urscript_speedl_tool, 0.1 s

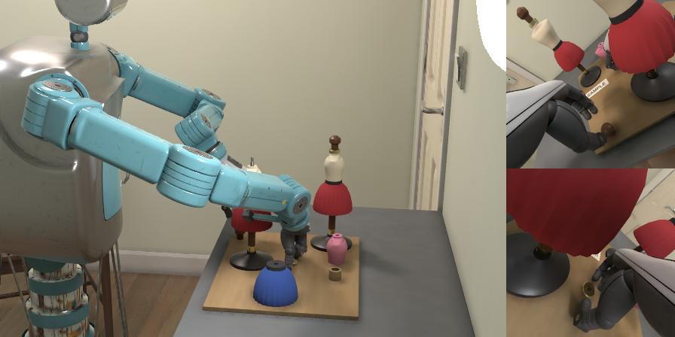R 93 715 1634, 0 100 1, 31 -1 95, 22, tips 16 21 106, 17 73 107, 6 44 75. L -25 648 1783, 0 100 0, -100 0 0, 35, tips 15 -22 124, 24 -72 125, 6 -72 126. Base. Camera 1504, 0 29 96, 100 -1 0

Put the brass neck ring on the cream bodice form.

speedl(in_tool([-0.003, -0.001, 0.007, 0.00, 0.00, 0.00]), a=5) # right
rq_move(196) # right
set_thumb([0.000, 0.000, 0.000]) # right
set_index([0.000, 0.000, 0.000]) # right
set_middle([0.000, 0.000, 0.000]) # right
speedl(in_tool([0.000, 0.000, 0.000, 0.00, 0.00, 0.00]), a=5) # left
rq_move(163) # left
set_thumb([0.000, 0.000, 0.000]) # left
set_index([0.000, 0.000, 0.000]) # left
set_middle([0.000, 0.000, 0.000]) # left
set_base([0.000, 0.000, 0.00])
